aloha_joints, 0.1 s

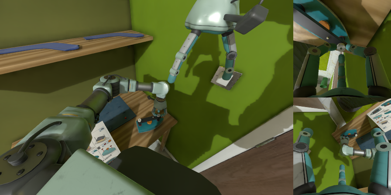R joints 160 -2 -132 84 -43 97 109, 383 25 586, 0 0 -100, 0 100 0, 142, tips 0 -82 147, 71 41 147, -71 41 147. L joints 77 28 -94 86 107 -95 -71, 534 138 129, 0 -1 -100, 94 34 0, 27, tips 0 20 146, 19 -13 147, -19 -13 147. Torso joints 435. Base. Camera 101 36 719, 65 30 -70, 42 -91 0
[1.337, 0.483, -1.636, 1.509, 1.865, -1.651, -1.247, 0.19, 0.000, 0.020, 0.146, 0.019, -0.013, 0.147, -0.019, -0.013, 0.147, 2.786, -0.039, -2.311, 1.459, -0.754, 1.694, 1.901, 1.00, 0.000, -0.082, 0.147, 0.071, 0.041, 0.147, -0.071, 0.041, 0.147, 0.435, 0.000, 0.000, 0.000]

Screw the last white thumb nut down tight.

[1.361, 0.488, -1.636, 1.524, 1.894, -1.671, -1.236, 0.21, 0.000, 0.022, 0.146, 0.019, -0.012, 0.146, -0.020, -0.012, 0.146, 2.786, -0.039, -2.311, 1.459, -0.754, 1.695, 1.901, 1.00, 0.000, -0.082, 0.147, 0.071, 0.041, 0.147, -0.071, 0.041, 0.147, 0.435, 0.000, 0.000, 0.000]
